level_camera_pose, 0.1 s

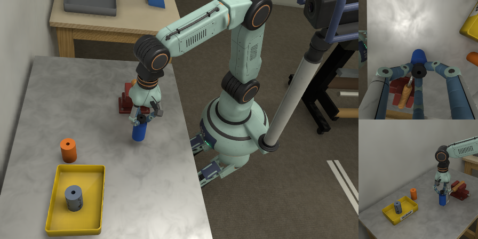R 18 689 609, 0 100 0, -100 0 3, 25, tips 0 -20 146, 21 11 146, -16 10 146. Base. Camera 828, 15 73 66, 98 -20 0
R504672402500600500400500503025t500500500i500500500m500500500 B500500500

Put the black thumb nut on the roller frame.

R505672402500600500413500548010t500510496i486494494m511490493
